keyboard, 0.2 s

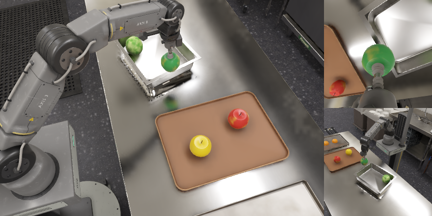R 0 697 686, 0 100 0, -27 0 96, 0. Camera 1758, -4 84 55, 100 4 0

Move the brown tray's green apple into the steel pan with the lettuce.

> a21 f7 w40
